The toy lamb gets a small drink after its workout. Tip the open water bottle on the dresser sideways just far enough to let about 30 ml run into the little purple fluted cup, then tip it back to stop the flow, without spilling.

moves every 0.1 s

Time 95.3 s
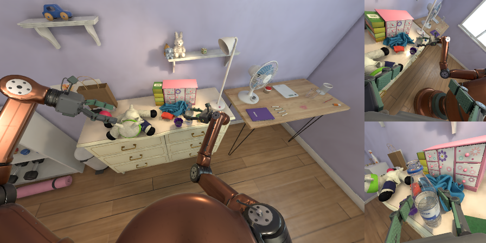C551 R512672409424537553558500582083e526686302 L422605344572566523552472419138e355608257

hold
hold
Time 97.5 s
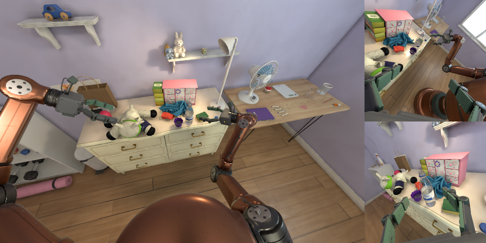C551 R538653390424537553558500582102e556694303 L422605344572566523552472419138e355608257

hold
hold
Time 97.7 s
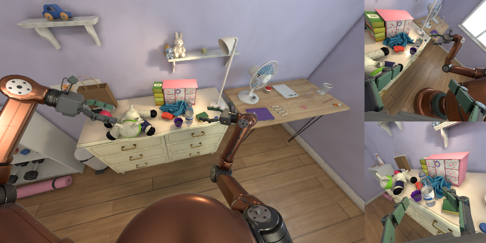C551 R538653390424537553558500582102e556694303 L422605344572566523552472419138e355608257

hold
hold
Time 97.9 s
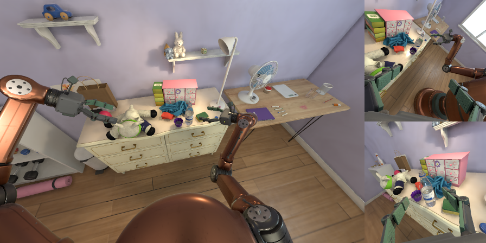C551 R538653390424537553558500582102e556694303 L422605344572566523552472419138e355608257

hold
hold
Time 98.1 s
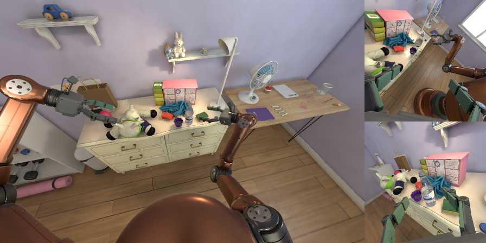C551 R538653390424537553558500582102e556694303 L422605344572566523552472419138e355608257

hold
hold
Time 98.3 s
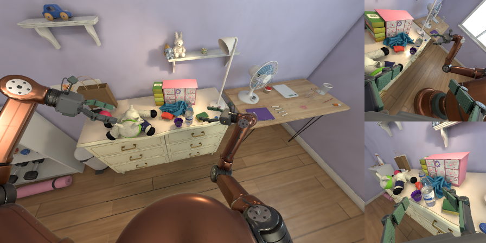C551 R538653390424537553558500582102e556694303 L422605344572566523552472419138e355608257

hold
hold
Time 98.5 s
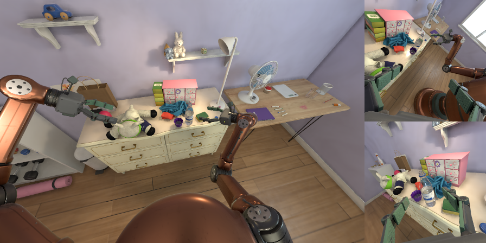C551 R538653390424537553558500582102e556694303 L422605344572566523552472419138e355608257

done
